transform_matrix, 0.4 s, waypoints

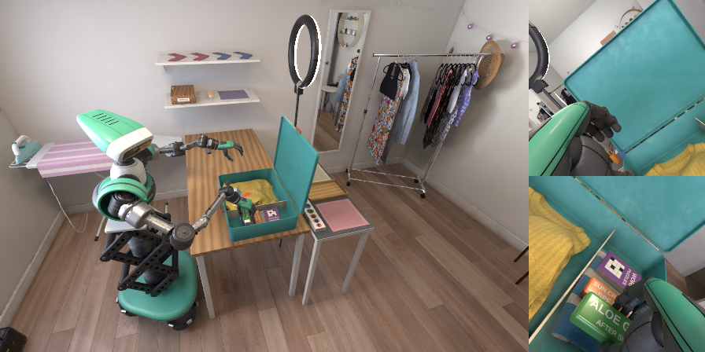R 598 -114 883, 0 0 -100, 100 -2 0, 39, tips 15 17 125, 21 72 125, 4 72 125, -12 71 122, -28 70 109. L 600 148 1115, 51 -2 -86, -86 4 -51, 53, tips 15 -13 124, 21 -81 125, 4 -81 125, -13 -81 121, -27 -83 109. Base. Camera 394 -1147 1895, 23 78 -58, 96 -27 2
right matrix: 0.023 1.000 0.001 0.598 1.000 -0.023 -0.002 -0.114 -0.002 0.001 -1.000 0.883; gripper: 0.039; thumb: 0.015 0.017 0.125; index: 0.021 0.072 0.125; middle: 0.004 0.072 0.125; ring: -0.012 0.071 0.122; little: -0.028 0.070 0.109
left matrix: -0.042 -0.861 0.507 0.600 -0.999 0.037 -0.021 0.148 0.000 -0.507 -0.862 1.115; gripper: 0.053; thumb: 0.015 -0.013 0.124; index: 0.021 -0.081 0.125; middle: 0.004 -0.081 0.125; ring: -0.013 -0.081 0.121; little: -0.027 -0.083 0.109
base: 0.000 0.000 0.000

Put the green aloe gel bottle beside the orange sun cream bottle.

right matrix: 0.024 1.000 0.000 0.603 1.000 -0.024 0.007 -0.113 0.007 0.000 -1.000 0.836; gripper: 0.025; thumb: 0.015 0.033 0.122; index: 0.021 0.064 0.124; middle: 0.005 0.069 0.124; ring: -0.012 0.068 0.121
left matrix: -0.043 -0.861 0.507 0.600 -0.999 0.037 -0.021 0.148 0.000 -0.507 -0.862 1.115; thumb: 0.015 -0.012 0.124
